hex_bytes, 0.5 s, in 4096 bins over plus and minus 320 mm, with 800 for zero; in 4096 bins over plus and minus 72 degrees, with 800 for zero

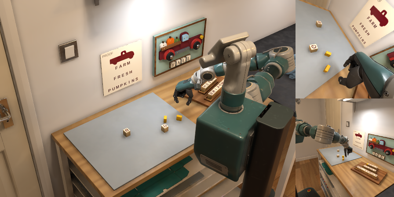R 172 1133 1487, 1 100 1, -94 0 35, 22, tips 15 21 124, 15 73 125, 6 44 74, -10 40 66, -22 39 60. Base. Camera 1220, 0 60 80, 100 0 0

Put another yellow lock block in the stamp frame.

9037FF8688057FE7ACC48800800800800800800800800800800800800800800800800800800
